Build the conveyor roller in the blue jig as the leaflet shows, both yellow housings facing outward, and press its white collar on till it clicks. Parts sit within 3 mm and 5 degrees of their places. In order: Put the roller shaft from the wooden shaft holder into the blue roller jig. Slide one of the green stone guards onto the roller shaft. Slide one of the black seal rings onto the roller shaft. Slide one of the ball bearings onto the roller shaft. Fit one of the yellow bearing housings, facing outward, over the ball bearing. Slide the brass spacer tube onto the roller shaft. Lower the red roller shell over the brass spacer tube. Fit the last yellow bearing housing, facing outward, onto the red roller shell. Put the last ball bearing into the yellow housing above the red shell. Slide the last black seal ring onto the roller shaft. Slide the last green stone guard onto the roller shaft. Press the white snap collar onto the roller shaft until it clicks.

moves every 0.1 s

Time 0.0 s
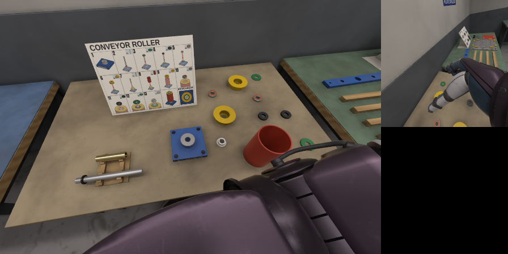C558 R550521357476564573596507526080t513490603i518589604m503590605r489590602l476588586e581489268

R499500500
hold
Ri501500500r500491501l500498501
Rm501500500r500464495l502480506
Ri502500500m502500500r502446473l505455497
Rr502455456l506448474
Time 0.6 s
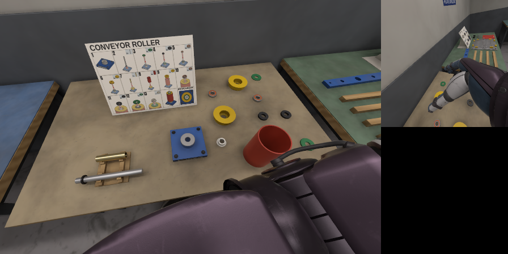C558 R550521357476564573596507526080t513490603i519589604m504590605r489555597l478568591e581490268

Rl504465460
hold
Rl500499486
Rr500500498l501500498
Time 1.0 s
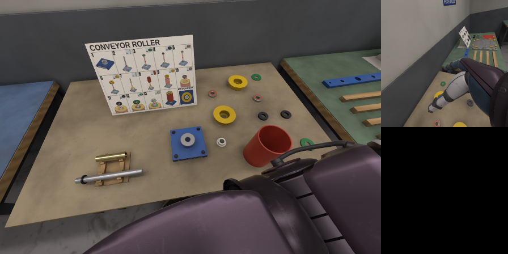C558 R550521357476564573596507526080t513489603i520589604m505590605r491533559l482532552e581489268

R499497499r500500498l500500498
R499493499e501494500
R498486499r500500498e501486500
R498481500e500480501
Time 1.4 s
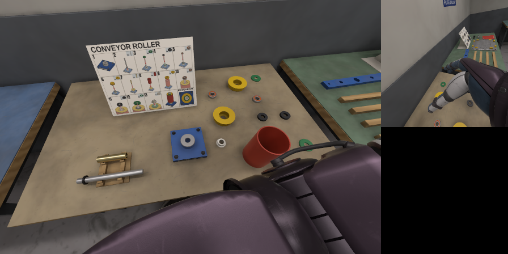C558 R550521357476564573596507526080t513489603i520589604m505590605r491533557l482532551e581489268

R498476500e500478500
R499472500r500500499e500478499
R499474499e500479499
R499478499e501480500
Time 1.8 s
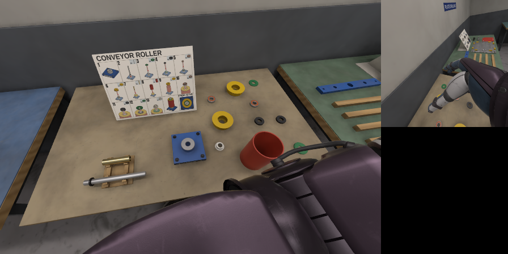C558 R550519357476564573596506526080t513489603i520589604m505590605r491533556l482532550e581489268

R499479500r500501499e501480500
R499479500e501480500
R499479500e501480500
R499479499e501479500
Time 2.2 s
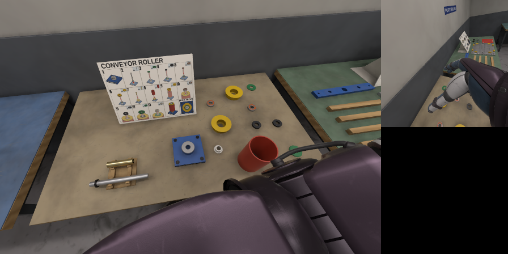C558 R550519357476564573596507526080t513489603i520589604m505590605r491534555l482532550e581488268

R498479499e501479500
R498479499e501479500
R499478500e501479500
R499478500e501479500
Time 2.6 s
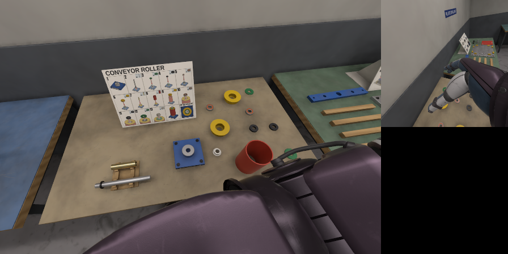C558 R550520357476564573596507526080t513489603i520589604m505590605r491534555l482532550e581488268

R499480500e501480500
R498483499e501481501
R498489499e502485502
R499495500e502493501
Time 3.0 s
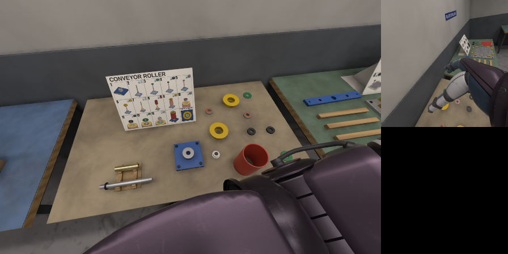C558 R550521357476564573596507526080t513489603i520589604m505590605r491534555l482532550e581489268

R499499500
hold
hold
hold
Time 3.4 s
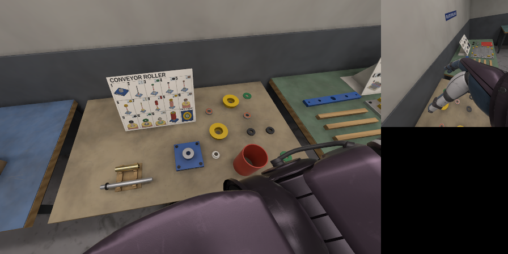C558 R550521357476564573596507526080t513489603i520589604m505590605r491534555l482532550e581489268

B500503500
B499510500
B499519500
B498528500
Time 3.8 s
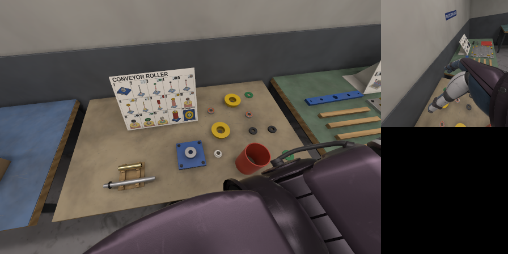C558 R549522357476564573596507526080t513489603i520589604m505590605r491534555l482532550e581489268

B497537500
B497546500
B497553500
B496559501
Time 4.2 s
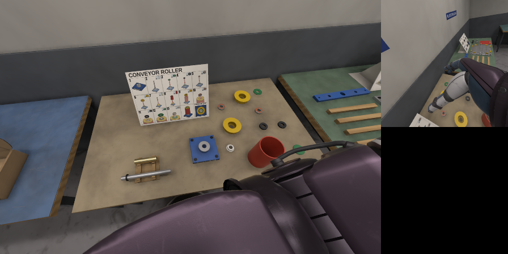C558 R549521357476564573596507526080t513489603i520589604m505590605r491534555l482532550e583489269

B496564501
B496567500
B495568500
B495568501
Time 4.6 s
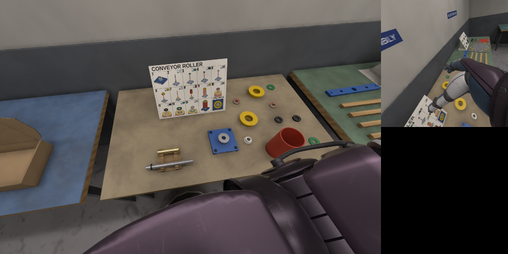C558 R550521357476564573596506526080t513489603i520589604m505590605r491534555l482532550e584489270

B496567501
B496566500
B496563500
B496557500
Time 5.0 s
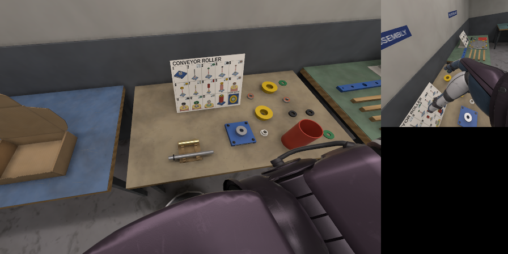C558 R550521357476564573596506526080t513489603i520589604m505590605r491534555l482532550e584489270

B496551500
B497543500
B498535500
B498526500
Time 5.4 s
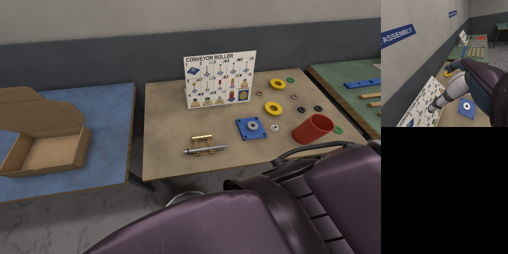C558 R550521357476564573596506526080t513489603i520589604m505590605r491534555l482532550e583490269

B499517501
hold
hold
hold
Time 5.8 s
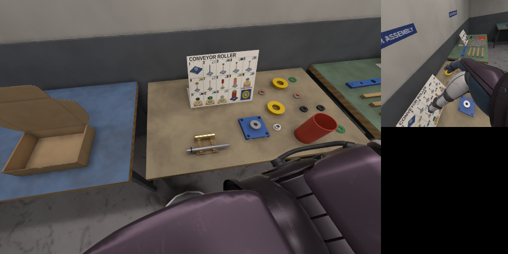C558 R550521357476564573596507526080t513489603i520589604m505590605r491534555l482532550e581490268

hold
hold
hold
hold
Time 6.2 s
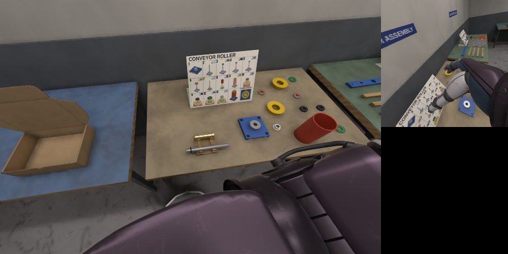C558 R550521357476564573596506526080t513489603i520589604m505590605r491534555l482532550e581489268

hold
hold
hold
hold
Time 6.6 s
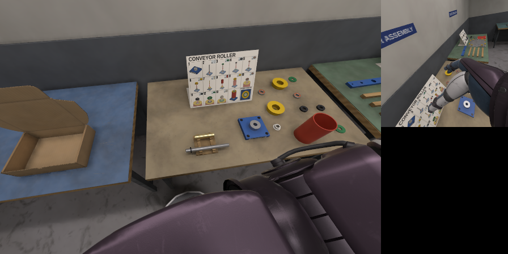C558 R550521357476564573596507526080t513489603i520589604m505590605r491534555l482532550e581489268

R498500499
R497506501499499503500
R494516503497498509500
R491528505495497515500e510512510
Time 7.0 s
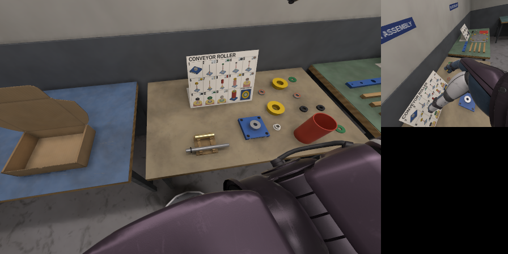C558 R548526358469564571595515527080t513489603i520589604m505590605r491534555l482532550e583491270

R486539506493497522500e513516513
R480549504490497530500e518524517
R474556501487498537500e522532519
R469560497485500543500e524539520
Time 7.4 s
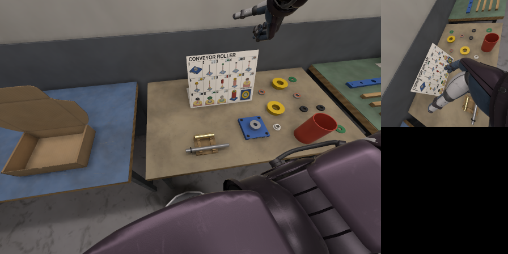C558 R538547359440552560576560524080t513489603i520589604m505590605r491534555l482532550e589500276

R464560492482504549500e525547520
R461557487478508554500e525554519
R460551484474512558500e524561515
R462545483470517562500e523569510
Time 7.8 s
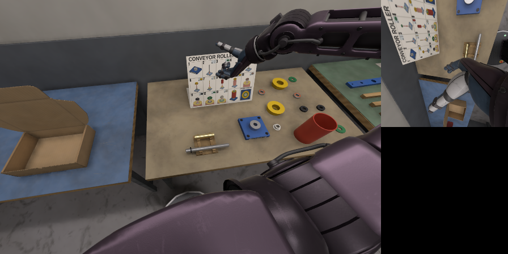C558 R524566355421519558520598495080t513489603i520589604m505590605r491534555l482532550e599521284

R468537484466522563500e518574505
R475533486462526564500e515578498
R484532488459530563500e511581489
R494534491457533560500e506580481
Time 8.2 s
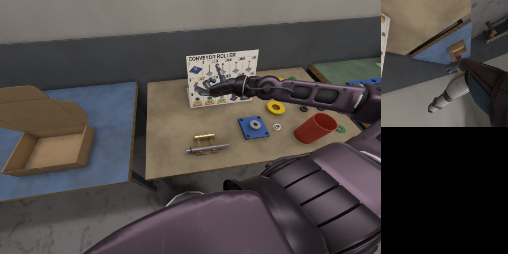C558 R515582350452493587421547460080t513489603i520589604m505590605r491534555l482532550e605551284

R501539491456534558500e499578475
R508547490455536555500e494573469
R512551485456535551500e489564464
R513555478457535545500e486556460
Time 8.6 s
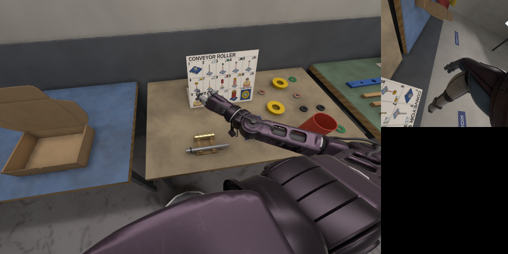C558 R520603345493535593409460508080t513489603i520589604m505590605r491534555l482532550e603580272

R512557472459535540500e483549459
R509556466462533535500e481540461
R505552463465530530500e481532463
R501545462469527525500e481526466
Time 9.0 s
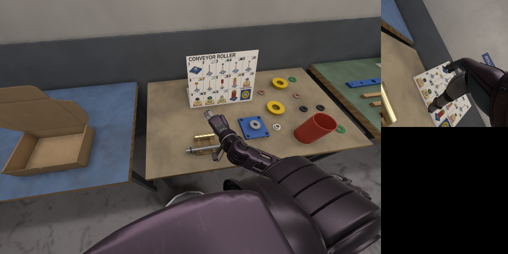C558 R524628330501579562454446570080t513489603i520589604m505590605r491534555l482532550e595599255

R499538463473523519500e483520471
R497529467478518514500e486515476
R497521474483514511500e489511482
R497514482489510507500e492507488
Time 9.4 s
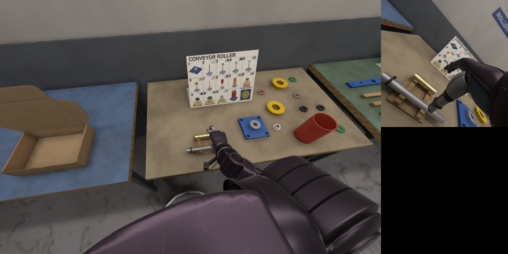C558 R524639316496593537484463592080t513489603i520589604m505590605r491534555l482532550e588605245

R498507491495505503500
R498502497
hold
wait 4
R498500501
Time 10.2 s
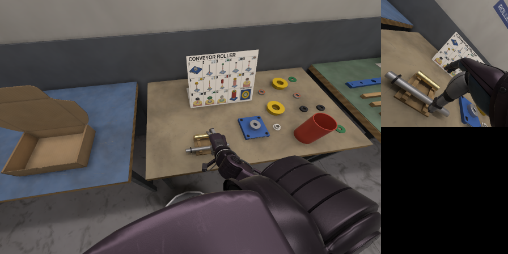C558 R523641314495594534487465593080t513489603i520589604m505590605r491534555l482532550e587607243

R498500501499500500500
hold
hold
R499509499t500503501i500496501m500496500
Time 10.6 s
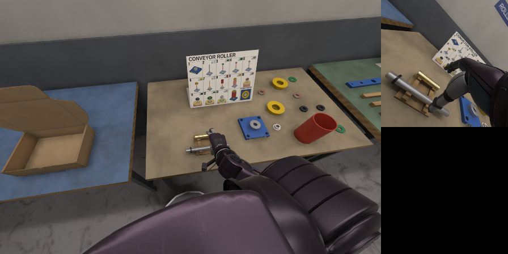C558 R523641314495594534487466593080t513489603i520589604m505590605r491534555l482532550e587607243

R498519499t500512501i500485501m500488500
R498528498m500488500
R498531499t500513500i500488500m500488500
R499528499501499500500t500510500i500491500m500488500
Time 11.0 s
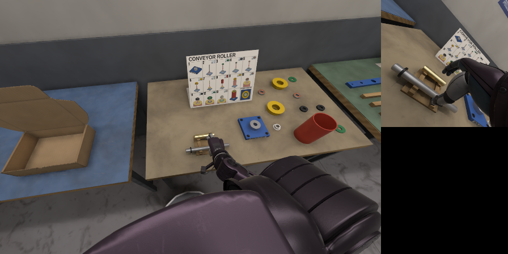C558 R523651314495594534487466593061t513502605i520574605m505577605r491534555l482532550e584609240

R499521499t500506500i500495500m500495500
R499511499t500506500i500496500m500495500
Rt500506500
Rt501519497i499492499m500491498r500500498l501501498
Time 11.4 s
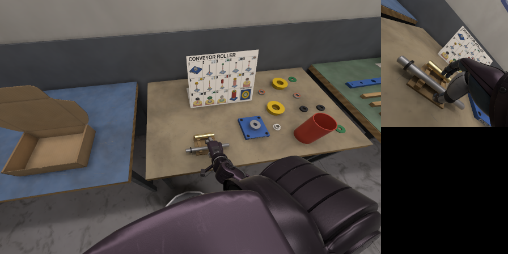C558 R522657314495594534486465593047t513510605i520568605m505570605r491534555l482532550e582610238

Rt500507499i500496499m500496499r500499500l501500499
Rt500497500i500501500m500499500
Rm500503501r500500501l500500501
hold
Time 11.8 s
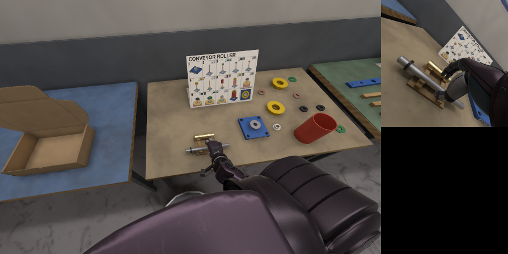C558 R522657314495594534486465593040t513514604i520567605m505567605r492533555l482533550e582610238

hold
hold
R498506505e499502507
R497512510
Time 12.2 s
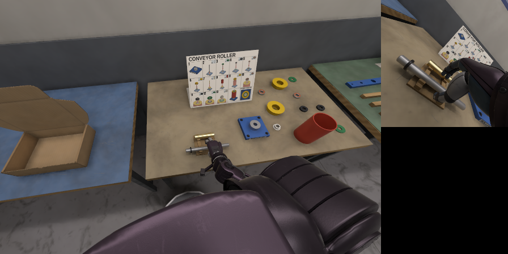C558 R522658315495594535486465593044t513511604i520568605m505568605r492534555l482533550e582610239

R497514510499500499500
R498514507
R498512505500500500500
R498510504
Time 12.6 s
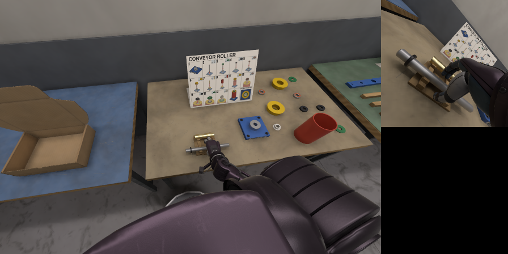C558 R522664318495594534486466593044t513511604i520568605m505568605r492534555l482533550e579613241

R499506502
R499502501
hold
hold
R499500500t500506500i500495500m500495500
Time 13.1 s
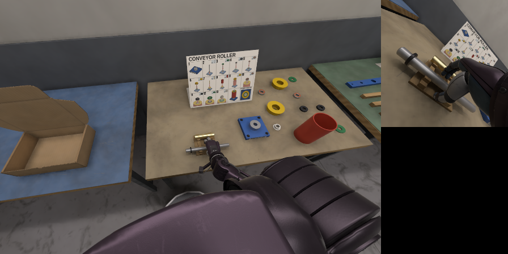C558 R522665318495594534486466593044t513511604i520568605m505568605r492534555l482533550e578613241

hold
Ri500495500m500495500
Rt500504500i500495500m500495500
Rt500504500i500495500m500495500
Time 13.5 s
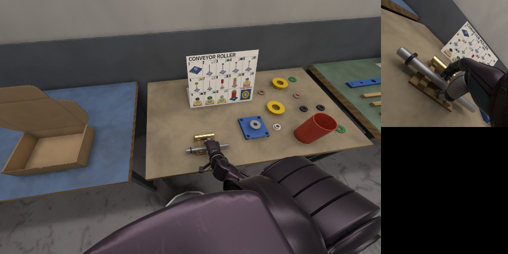C558 R522665318495594534486466593031t513517604i520561605m505561605r492534555l482533550e578613241

Ri500495500m500495500
Rt500504500i500495500m500495500
Rt500504500i500495500m500495500
Rt500504500i500495500m500495500
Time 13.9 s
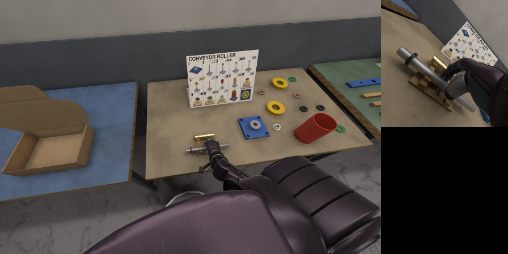C558 R522665318495594534486466593022t513521604i520556605m505556605r492534555l482533550e578613241

Rt500504500i500495500m500495500
Rt500504500i500494500m500501500
Rt500502500i500499500m500501500
Rt500508498i499495498m500495498r500500499l500500499
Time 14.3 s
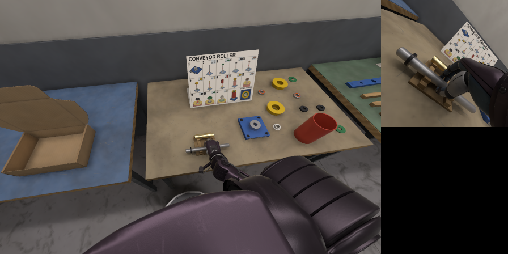C558 R522665318495594534486466593017t513524605i520553606m505554605r492534555l482533550e578613241

Rt501517494i499491496m500490496r500500497l500500498
Rt502523491i498487495m499488495l501500498
Rl501500498
Rt502522491m499489495r500500498l501501498
Ri498487496r500500498
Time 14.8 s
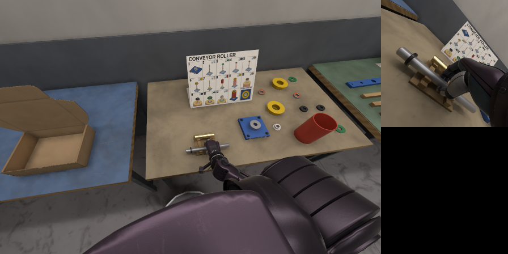C558 R522665318495594534486466593014t513525604i520552605m505552605r492534552l482533547e578613241

Rt502522492r500500498l500500498
hold
Rr500500498l500500498
R499494500
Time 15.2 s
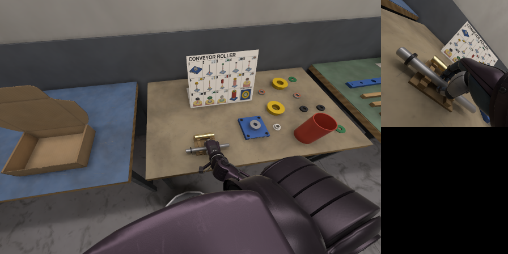C558 R522665318495594534486466593014t513525604i519552606m505552605r492534550l482533545e578613241

R499485500
R502475501501499499500m500489496r500501498l500501498
R507469503503497497500
R513469505506495493500e522483509
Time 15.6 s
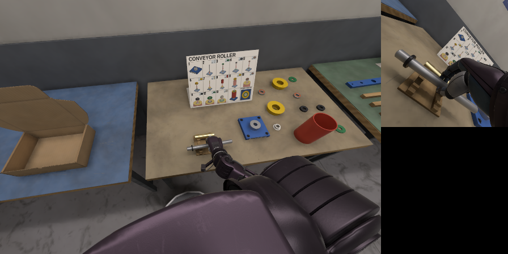C558 R524655319497593536483464592014t513524604i519551605m506551605r492534548l482534543e583610243

R520474508509493490500t503524491m499491496r500501499l500501499e525479508
R524479510511491489500e525477506
R526482510512490489500e524475505
R527482510512490488500e523474504
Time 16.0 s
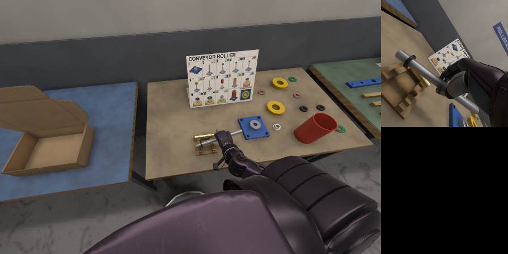C558 R535646324506586551464454581014t513524605i519551606m505551605r492535547l482535543e593601245

R527483511511491487500e521474504
R528484512511492487500e518475504
R530486513511492487500
R531487514510492486500
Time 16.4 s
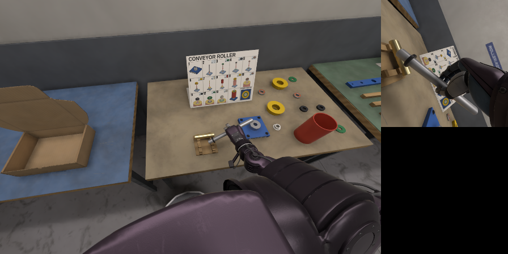C558 R548640330514575565446451568014t513524605i519551606m505551605r492535547l482535543e601590247

R533487515510493485500
R533488516510493485500e509483498
R533489515510493486500e506487497
R534488516511493486500e505489497
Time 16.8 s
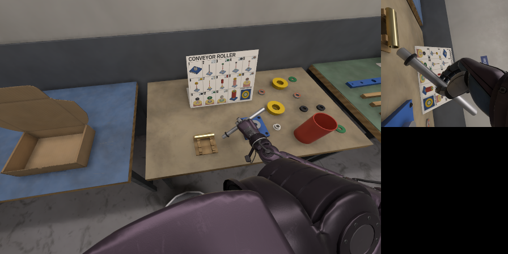C558 R562635337520561577429455554014t514524605i519551606m505551605r492535547l482535543e605583246

R535488516511494485500e505489501
R534489516510494485500e507484509
R533490516510494485500t500524490r500501500e508480518
R530490515510493486500
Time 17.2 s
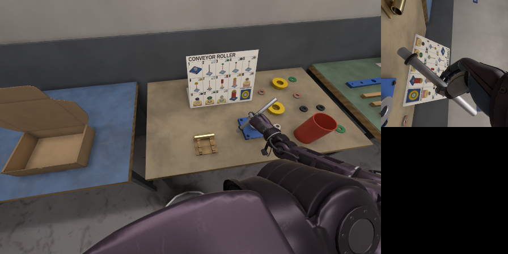C558 R576631343524546586417463543014t514524605i519551606m505551605r492535547l482535542e607576249

R526491513511493485500
R522493511511494485500
R518495509510495485500
R514496507510495485500
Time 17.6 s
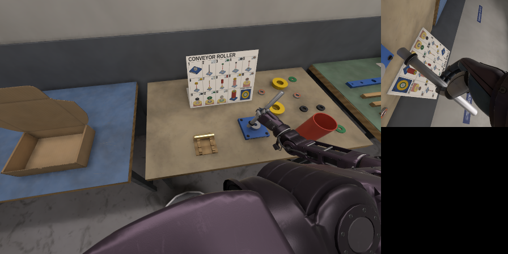C558 R586628348523527593407477529014t514524604i519551606m505551605r492536547l482535542e609571257

R511498506511495485500
R509499505511495485500
R508499505510495485500
R507502504508496488500
